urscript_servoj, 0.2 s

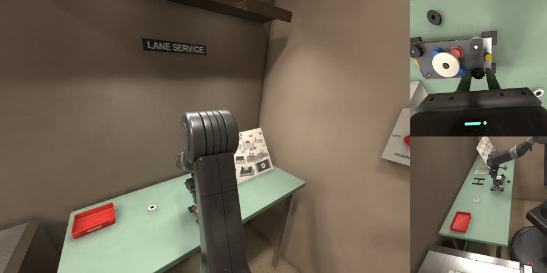R joints -35 32 85 0 62 167, 494 228 58, 0 0 -100, -75 66 0, 33. Torso joints 344. Base. Camera -79 28 606, 90 27 -35, 29 -96 0
servoj([-0.6182, 0.5666, 1.4883, -0.0030, 1.0843, 2.9083])
rq_move(178)
set_torso([0.344])
set_base([0.000, 0.000, 0.0000])

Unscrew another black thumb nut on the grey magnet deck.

servoj([-0.6187, 0.5645, 1.4913, -0.0037, 1.0808, 2.9148])
rq_move(254)
